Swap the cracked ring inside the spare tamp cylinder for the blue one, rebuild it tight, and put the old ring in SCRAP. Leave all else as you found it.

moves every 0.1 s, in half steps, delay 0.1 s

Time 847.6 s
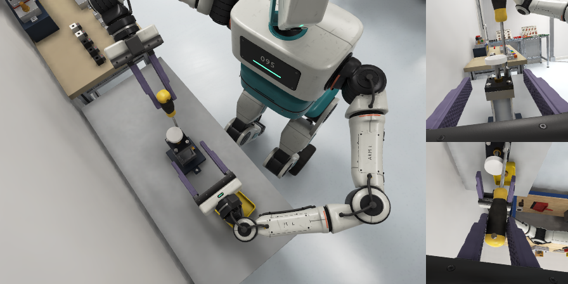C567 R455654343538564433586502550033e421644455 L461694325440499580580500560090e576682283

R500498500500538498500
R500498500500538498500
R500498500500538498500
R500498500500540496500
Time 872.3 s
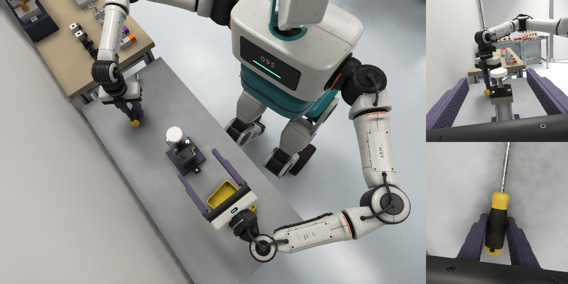C567 R403731379500600502600500497033e418652451 L470681313440500580580500560101e583676282

R470484517504550500500e502494500
R470488517504550500500
R472492518504550502500
R472500516502550502500
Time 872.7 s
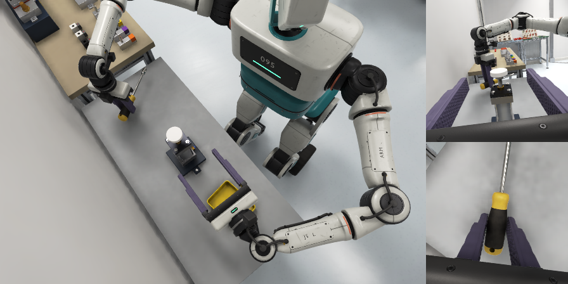C567 R397728383502600504592500460033e418652451 L470681313440500580580499560101e583676282

R470506515500550502500
R471512513498550502500
R473516514498550504500
R475522512498546504500
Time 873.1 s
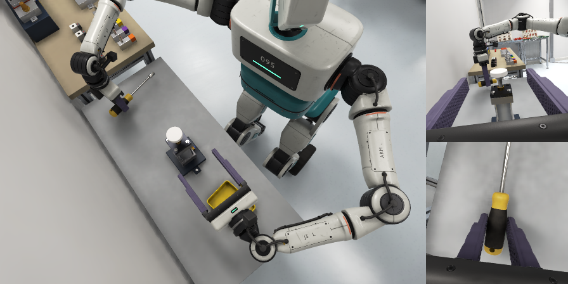C567 R391729386502600503573501432033e418653453 L470681313440500580580499560101e583676282

R477528510496540504500e497524512
R483530507498526502500e497520508
R494528503498512500521
R500514500
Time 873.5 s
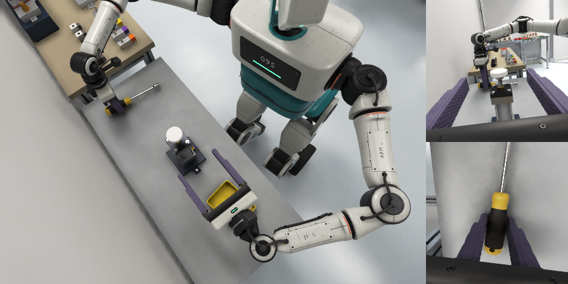C567 R386735388500600500549500413033e418657455 L470681313440500580580500560101e583676282

hold
R500500500
hold
hold
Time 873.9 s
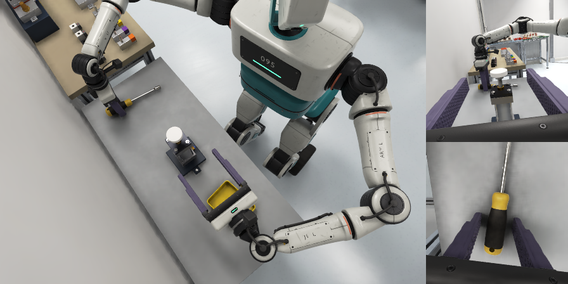C567 R387737388500600500549500413054e418657455 L470681313440500580580499560101e583676282

hold
R500482500
R500464500
R500452500
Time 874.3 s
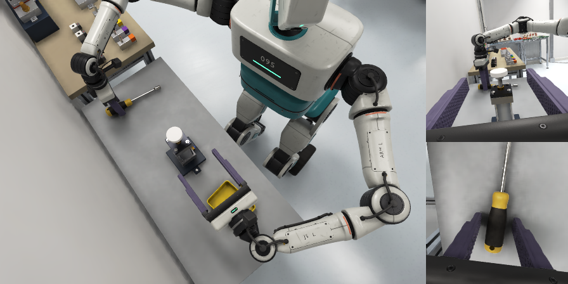C567 R387733388500600500549500413054e418656456 L470681313440500580580499560101e583676282

R500446500500502500505
R500442500
R500440500502500500519
R500434498
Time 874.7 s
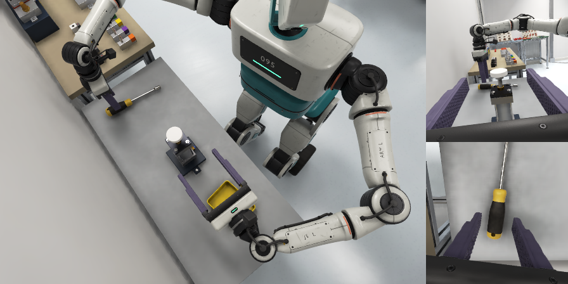C567 R387722388500600500548500412054e418654456 L470681313440500580580500560101e583676282

R500426498500500500523e507472495
R500438500
R500458500
R498480500 L500500500
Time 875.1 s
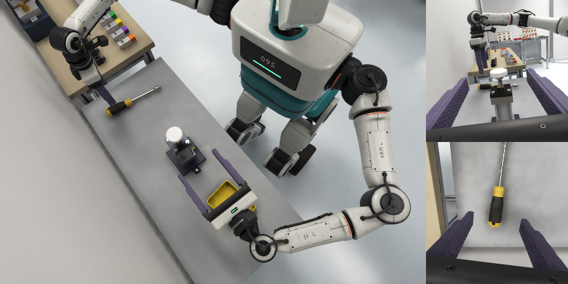C567 R387707388500600500548500412081e420649455 L470681313440500580580499560101e583676282

hold
R500500500
hold
hold
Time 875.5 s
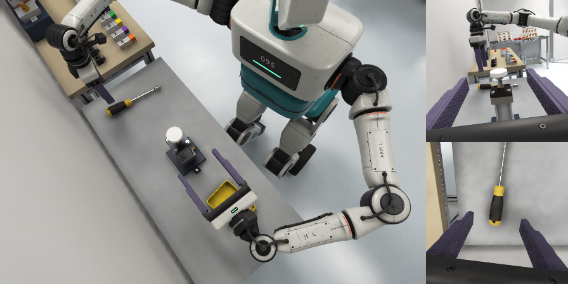C567 R386707388500600500548500412081e420648455 L470681313440500580580500560101e583676282

hold
hold
hold
hold
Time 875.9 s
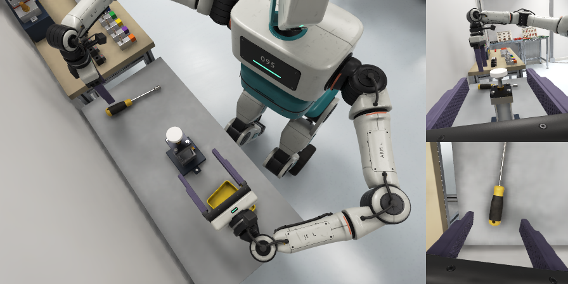C567 R386707388500600500548500412081e420648454 L470681313440500580580499560101e583676282

hold
hold
hold
hold
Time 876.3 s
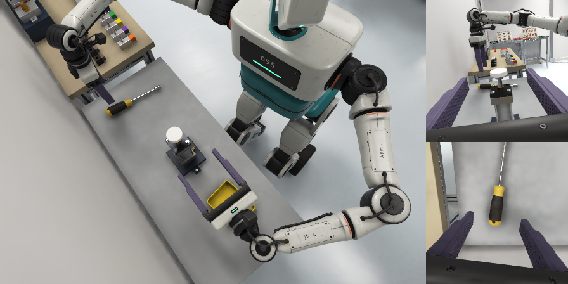C567 R386707388500600500548500412081e420648454 L470681313440500580580499560101e583676282

done
